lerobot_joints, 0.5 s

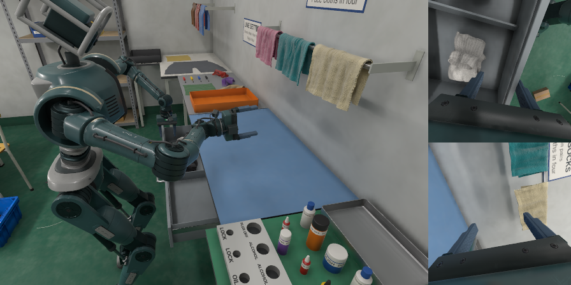R joints 75 34 -96 102 -24 -71 14, 635 -121 1054, 100 0 9, -9 0 100, 100. L joints 65 79 -103 115 69 -60 -48, 308 371 764, -3 0 -100, -100 1 3, 67. Torso joints 395. Base. Camera 305 -917 1472, 18 84 -52, 98 -21 0
{"right_j1.pos": 75.2, "right_j2.pos": 34.5, "right_j3.pos": -96.0, "right_j4.pos": 101.6, "right_j5.pos": -24.3, "right_j6.pos": -70.9, "right_j7.pos": 14.0, "right_grip.pos": 91, "left_j1.pos": 64.8, "left_j2.pos": 79.1, "left_j3.pos": -103.0, "left_j4.pos": 115.1, "left_j5.pos": 68.6, "left_j6.pos": -60.2, "left_j7.pos": -48.0, "left_grip.pos": 61, "t1.pos": 395.5, "forward.pos": 0.0, "left.pos": 0.0, "turn_left.pos": 0.0}

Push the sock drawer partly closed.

{"right_j1.pos": 75.2, "right_j2.pos": 34.4, "right_j3.pos": -96.1, "right_j4.pos": 101.3, "right_j5.pos": -24.3, "right_j6.pos": -70.7, "right_j7.pos": 14.1, "right_grip.pos": 91, "left_j1.pos": 66.0, "left_j2.pos": 74.5, "left_j3.pos": -100.7, "left_j4.pos": 108.9, "left_j5.pos": 71.3, "left_j6.pos": -61.0, "left_j7.pos": -50.0, "left_grip.pos": 59, "t1.pos": 395.5, "forward.pos": 0.0, "left.pos": 0.0, "turn_left.pos": 0.0}
